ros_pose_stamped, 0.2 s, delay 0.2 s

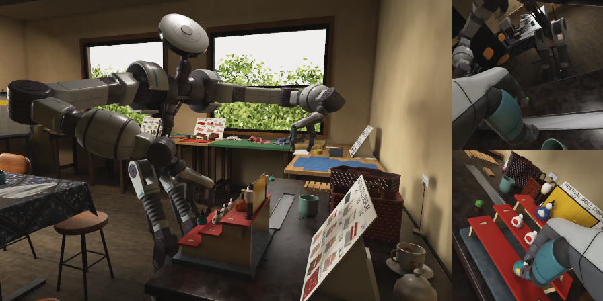R 559 -305 135, 3 4 -100, 64 76 5, 1, tips 22 43 153, 24 73 154, 9 56 79. L 627 257 309, -3 -4 -100, 72 70 -5, 29, tips 21 -24 153, 22 -92 155, 9 -55 93. Base. Camera 1252 -967 496, -65 74 -15, 75 66 1
right_pose: {position: {x: 0.5588, y: -0.3049, z: 0.1352}, orientation: {x: 0.342, y: 0.939, z: 0.025, w: 0.004}}
right_gripper: {position: 0.0007}
right_thumb: {thumb_x: 0.0219, thumb_y: 0.0432, thumb_z: 0.1531}
right_index: {index_x: 0.0243, index_y: 0.0729, index_z: 0.1543}
right_middle: {middle_x: 0.0087, middle_y: 0.0557, middle_z: 0.0788}
left_pose: {position: {x: 0.6266, y: 0.2574, z: 0.3091}, orientation: {x: -0.390, y: -0.921, z: 0.023, w: 0.005}}
left_gripper: {position: 0.0290}
left_thumb: {thumb_x: 0.0209, thumb_y: -0.0238, thumb_z: 0.1533}
left_index: {index_x: 0.0217, index_y: -0.0919, index_z: 0.1545}
left_middle: {middle_x: 0.0088, middle_y: -0.0545, middle_z: 0.0926}
base: {forward: 0.0000, left: 0.0000, turn_left: 0.000}

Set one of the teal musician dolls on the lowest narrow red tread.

right_pose: {position: {x: 0.5547, y: -0.2954, z: 0.1282}, orientation: {x: 0.379, y: 0.925, z: 0.030, w: 0.008}}
right_gripper: {position: 0.0000}
right_thumb: {thumb_x: 0.0231, thumb_y: 0.0492, thumb_z: 0.1516}
right_index: {index_x: 0.0248, index_y: 0.0678, index_z: 0.1534}
right_middle: {middle_x: 0.0087, middle_y: 0.0557, middle_z: 0.0787}
left_pose: {position: {x: 0.6492, y: 0.3572, z: 0.3102}, orientation: {x: -0.253, y: -0.967, z: 0.021, w: 0.003}}
left_thumb: {thumb_x: 0.0210, thumb_y: -0.0242, thumb_z: 0.1533}
left_index: {index_x: 0.0210, index_y: -0.0925, index_z: 0.1545}
base: {forward: 0.0000, left: 0.0001, turn_left: 0.000}
